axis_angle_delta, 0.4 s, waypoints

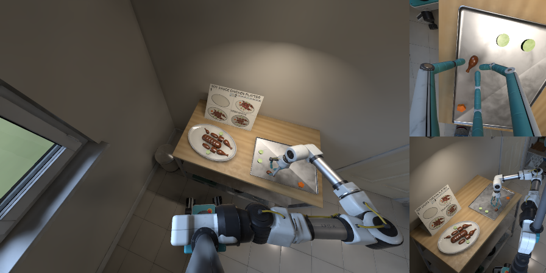R 323 -496 60, 0 0 -100, 77 -63 0, 29, tips 0 -42 199, 10 5 200, -9 5 199. Base. Camera 59 -14 1036, 49 -1 -87, -4 -100 -1

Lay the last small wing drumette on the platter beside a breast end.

position: 0.0 0.0 -4.1; gripper: 3.0; thumb: 0.0 0.0 -0.1; index: 0.0 0.0 0.0; middle: 0.0 0.0 0.0
base: 0.0 0.0 0.0
